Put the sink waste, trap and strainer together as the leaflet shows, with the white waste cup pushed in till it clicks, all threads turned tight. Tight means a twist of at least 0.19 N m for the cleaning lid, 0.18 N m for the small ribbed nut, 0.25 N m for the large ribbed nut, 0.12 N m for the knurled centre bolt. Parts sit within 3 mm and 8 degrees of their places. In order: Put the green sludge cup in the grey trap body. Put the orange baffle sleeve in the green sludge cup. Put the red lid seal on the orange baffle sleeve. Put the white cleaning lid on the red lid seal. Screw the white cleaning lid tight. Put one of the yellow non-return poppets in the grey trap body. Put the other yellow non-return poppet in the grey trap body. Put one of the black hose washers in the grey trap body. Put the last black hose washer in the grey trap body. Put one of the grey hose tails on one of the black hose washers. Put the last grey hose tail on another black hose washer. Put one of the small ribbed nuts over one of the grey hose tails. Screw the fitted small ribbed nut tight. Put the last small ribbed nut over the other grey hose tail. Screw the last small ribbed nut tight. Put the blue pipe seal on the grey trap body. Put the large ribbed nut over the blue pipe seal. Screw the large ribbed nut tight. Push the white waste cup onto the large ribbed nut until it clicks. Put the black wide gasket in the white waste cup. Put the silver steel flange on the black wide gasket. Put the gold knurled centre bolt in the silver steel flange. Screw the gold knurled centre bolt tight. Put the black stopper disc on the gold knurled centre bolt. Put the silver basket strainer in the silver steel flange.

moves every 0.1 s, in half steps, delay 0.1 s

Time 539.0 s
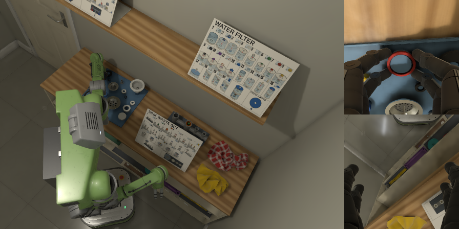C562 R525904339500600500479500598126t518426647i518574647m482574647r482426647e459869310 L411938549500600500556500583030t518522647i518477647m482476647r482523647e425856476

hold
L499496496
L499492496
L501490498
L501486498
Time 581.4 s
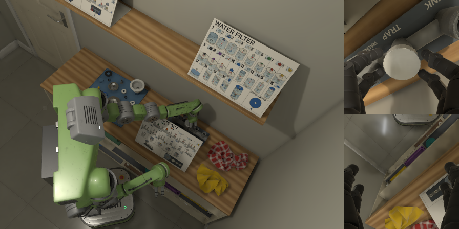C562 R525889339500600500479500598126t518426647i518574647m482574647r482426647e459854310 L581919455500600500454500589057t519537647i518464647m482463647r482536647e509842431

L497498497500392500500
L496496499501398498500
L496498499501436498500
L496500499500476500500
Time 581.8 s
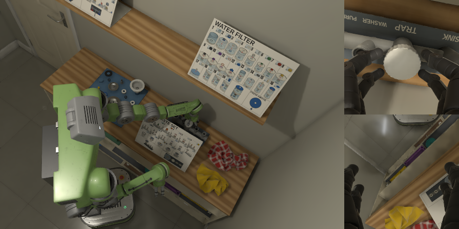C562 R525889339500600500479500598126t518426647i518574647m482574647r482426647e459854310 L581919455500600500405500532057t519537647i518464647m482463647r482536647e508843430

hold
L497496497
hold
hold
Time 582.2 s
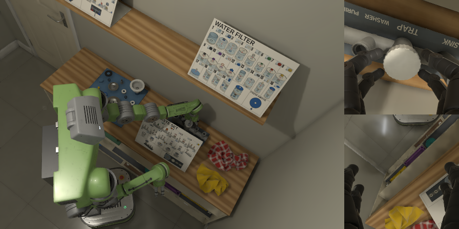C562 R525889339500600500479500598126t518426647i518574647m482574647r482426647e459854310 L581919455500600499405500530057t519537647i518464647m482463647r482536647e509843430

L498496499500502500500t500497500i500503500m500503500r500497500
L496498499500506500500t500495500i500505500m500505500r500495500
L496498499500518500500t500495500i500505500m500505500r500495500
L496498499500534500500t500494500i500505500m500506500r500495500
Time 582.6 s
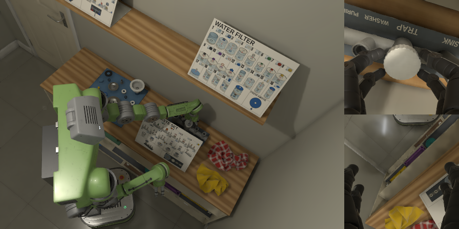C562 R525889339500600500479500598126t518426647i518574647m482574647r482426647e459854310 L581919455500600499407500536049t519533647i518468647m482467647r482533647e509842430

L498496499500558500500t500497499i500505499m500505499r500495499
L496498499500580500500t500490497i500515496m500515496r500484496
L496498499500594500500t500482494i500526491m500526491r500473491
L496498499500600500500t499479493i500529489m500530489r500469489
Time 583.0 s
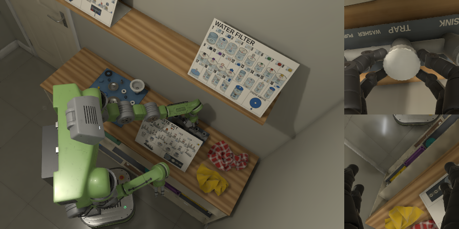C562 R525889339500600500479500598126t518426647i518574647m482574647r482426647e459854310 L581919455500600499439500579043t519530646i518471646m482470646r482531646e509841431

L496496499500604500500i500528490m500529490
L499496498501604498500t499481494
L499496498501604498500r500471490
L499496498500604500500
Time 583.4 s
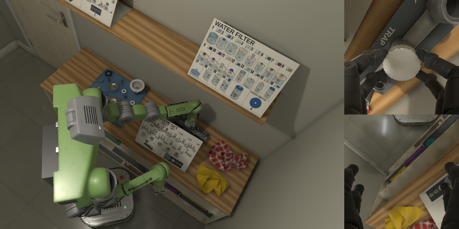C562 R525889339500600500479500598126t518426647i518574647m482574647r482426647e459854310 L581920455500600500501500600042t519529646i518471646m482470646r482530646e509841431

L499496498500604500500
L499496498500604500500
L499496498500604500500
L497496497500604500500
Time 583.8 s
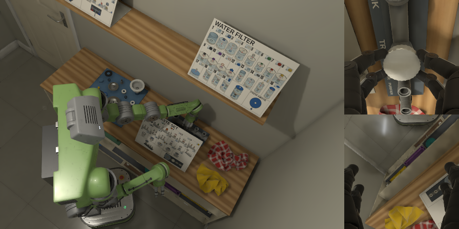C562 R525889339500600500479500598126t518426647i518574647m482574647r482426647e459854310 L581920455499600500576501564042t519529646i518471646m482470646r482530646e510840431

L497496497500604500500
L497496497500602500500
L497496495500588500500
L497496495500570500500
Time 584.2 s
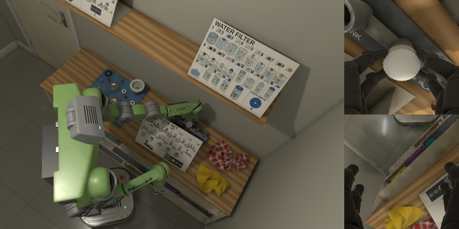C562 R525889339500600500479500598126t518426647i518574647m482574647r482426647e459854310 L581920455500600500600500498042t519529646i518471646m482470646r482530646e510839431

L497496495500550500500
L497494495500536500500
L497494495500530500500
L497496495500528500500
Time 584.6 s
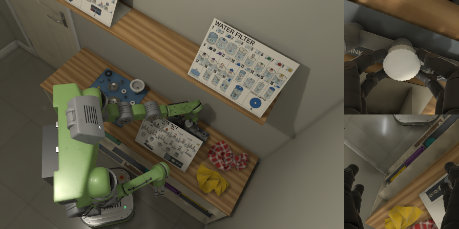C562 R525889339500600500479500598126t518426647i518574647m482574647r482426647e459854310 L581920455500600500595500468041t519529646i518471646m482470646r482530646e510838431

L497496495500522500500
L497496497500498500500
hold
hold
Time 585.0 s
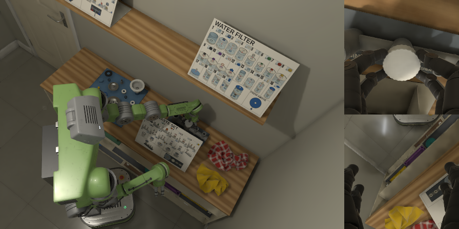C562 R525889339500600500479500598126t518426647i518574647m482574647r482426647e459854310 L581920455500600500593500464041t519529646i518471646m482470646r482530646e510838431

hold
hold
L497496497500500500500
L497496497500502500500
L497496497500508500500
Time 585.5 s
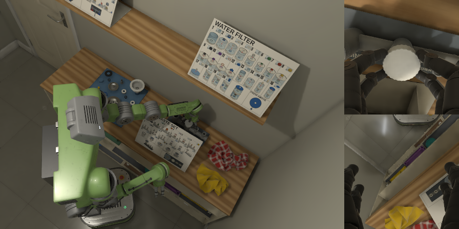C562 R525889339500600500479500598126t518426647i518574647m482574647r482426647e459854310 L581920455500600500593500463041t519529646i518471646m482470646r482530646e510838431

L497496497500512500500
L497496497500514500500
L497496497500518500500
L497496497500520500500
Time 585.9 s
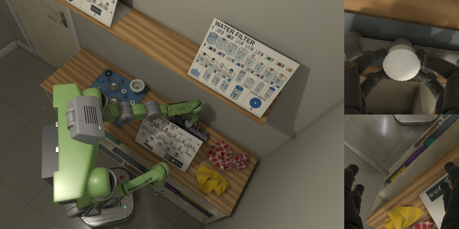C562 R525889339500600500479500598126t518426647i518574647m482574647r482426647e459854310 L581920455500600500589500454041t519528646i518471646m482470646r482530646e510837431

L497496497500522500500
L497498497500498500500
hold
L495496496
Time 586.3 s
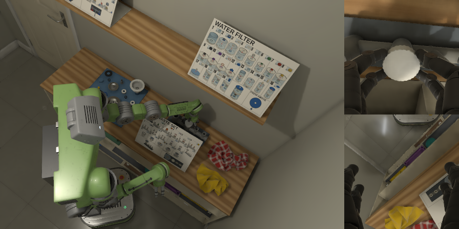C562 R525889339500600500479500598126t518426647i518574647m482574647r482426647e459854310 L581920455500600500588500453040t519527646i518471646m482470646r482530646e510837431

hold
hold
Lt499487496i501522493m501524493r501476493
L495496496500498500500t500495499i500509498m500509498r500491498
L495490496t500501500i500499500m500499500r500501500
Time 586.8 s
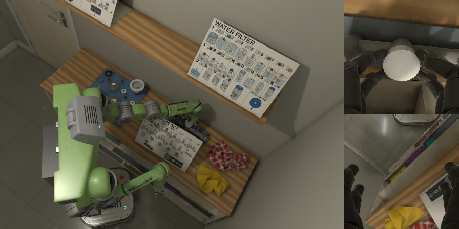C562 R525889339500600500479500598126t518426647i518574647m482574647r482426647e459854310 L581920455500600500588500452040t519528646i518471646m482470646r482530646e510837431

L495482496500502500500t500501500i500499500m500499500r500501500
L490472499t500501500i500498500m500498500r500501500
L481466503t500501500i500499500m500498500r500501500
L459466512500498500500t500505500i500495500m500496500r500504500
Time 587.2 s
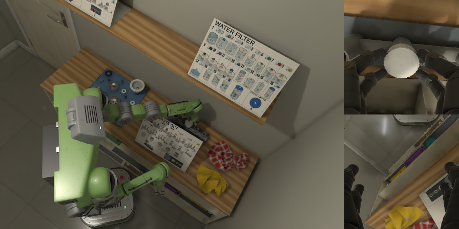C562 R525889339500600500479500598126t518426647i518574647m482574647r482426647e459854310 L580916455500600500587500451045t520530646i518469646m482468646r482532646e507840430

L442466521t499505500
L421462530499498502500t499505500
L409458537499496502500
L403456538
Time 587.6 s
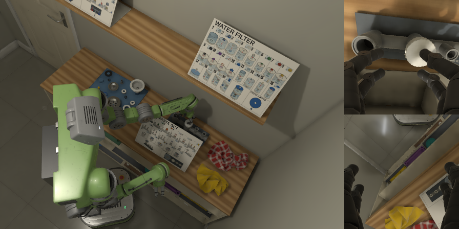C562 R525889339500600500479500598126t518426647i518574647m482574647r482426647e459854310 L567908460501600500588499453055t519535646i518465646m482464646r482536646e493848431

L400454539
L400454539499498504500
L402454539499496504500
L400458539
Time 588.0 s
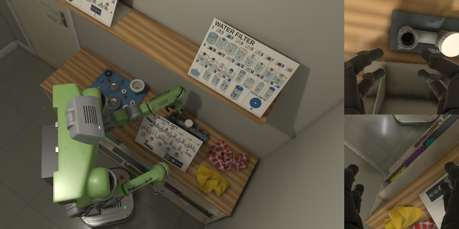C562 R525889339500600500479500598126t518426647i518574647m482574647r482426647e459854310 L549899468501600500589499454056t519536646i518464646m482464646r482536646e482850431

L398462540501498504500
L396474540501496504500
L393484541
L391494541499498502500
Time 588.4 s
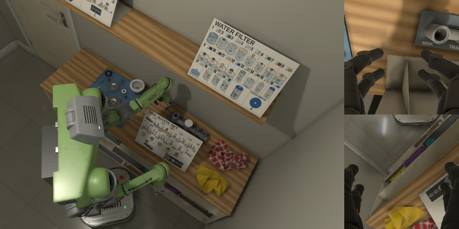C562 R525889339500600500479500598126t518426647i518574647m482574647r482426647e459854310 L525891477501600501590499456056t519536646i518464646m482464646r482536646e465848430

L390502538499498502500
L392516532499496504500
L392528524e453520483
L392540514499498502500
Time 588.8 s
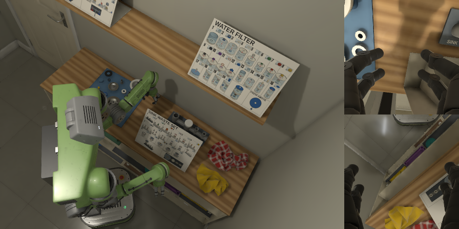C562 R525889339500600500479500598126t518426647i518574647m482574647r482426647e459854310 L506892484501600500591499458056t519536646i518464646m482464646r482536646e456849428

L393546504499496502500
L394548492
L397550484501498502500
L396550480501498502500
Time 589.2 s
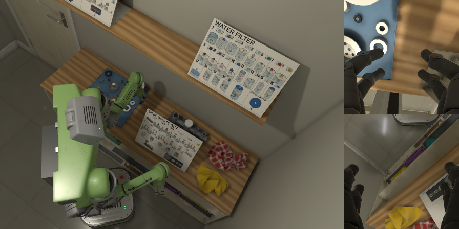C562 R525889339500600500479500598126t518426647i518574647m482574647r482426647e459854310 L481902485501600500592499460056t519536646i518464646m482464646r482536646e444856417

L398550478499496502500
L400550479
L402548479
L414542482501498502500
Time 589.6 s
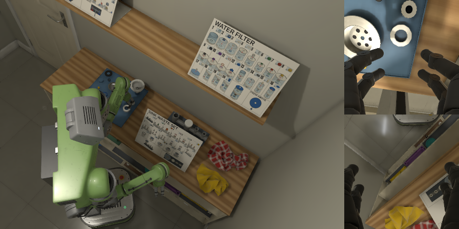C562 R525889339500600500479500598126t518426647i518574647m482574647r482426647e459854310 L462912482501600500592499462056t519536646i518464646m482464646r482536646e439859409

L430536485
L447526488499498502500
L461518491
L478510496
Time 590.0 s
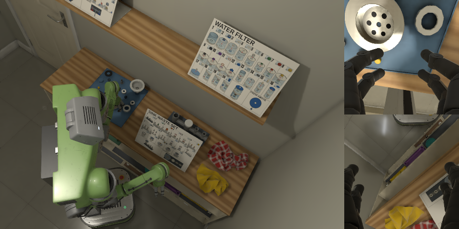C562 R525889339500600500479500598126t518426647i518574647m482574647r482426647e459854310 L445920478501600500593499463056t519536646i518464646m482464646r482536646e438861402

hold
hold
hold
hold
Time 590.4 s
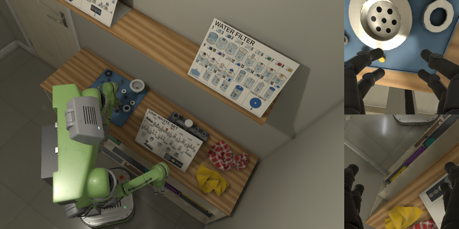C562 R525889339500600500479500598126t518426647i518574647m482574647r482426647e459854310 L444921478500600500593500463056t519536646i518464646m482464646r482536646e438861401

hold
L500500500
L502500501
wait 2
L498500499
